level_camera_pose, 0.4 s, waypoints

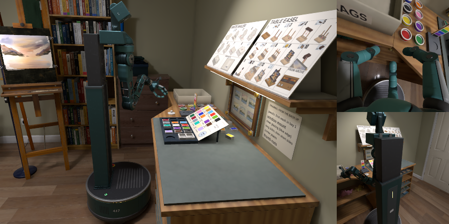R -22 456 1778, 77 63 -9, -12 -1 -99, 45, tips 0 -42 153, 29 17 153, -15 8 149. Base. Camera 1361, 1 32 95, 100 -3 0
R495614695577563491488499401045t500500500i500500500m500500500 B500500500

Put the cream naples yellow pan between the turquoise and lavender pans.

R495614695577563490488499401043t500493500i504503500m514492491
